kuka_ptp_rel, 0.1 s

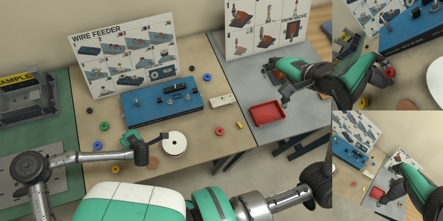R joints 33 92 37 98 95 -110 10, 365 -471 380, 0 0 -100, 100 0 0, 96, tips 15 -12 123, 21 106 124, 4 106 125, -13 107 122, -28 104 102. L joints 104 15 -100 116 -126 99 -61, 435 -35 17, 1 0 -100, -95 -30 -1, 33, tips 15 -22 125, 24 -71 126, 6 -70 126, -10 -40 66, -21 -39 59. Torso joints 172. Camera 111 -97 986, 41 -9 -91, -28 -96 -3

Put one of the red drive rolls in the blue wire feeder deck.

L: GRIP(15.0)
L: SET_thumb({thumb_x 0.5, thumb_y -5.6, thumb_z -2.0})
L: SET_index({index_x -0.4, index_y 2.4, index_z -1.0})
L: SET_middle({middle_x 0.0, middle_y 3.0, middle_z -1.1})
L: SET_ring({ring_x 0.0, ring_y 0.0, ring_z -1.0})
L: SET_little({little_x 0.5, little_y 0.0, little_z -1.1})
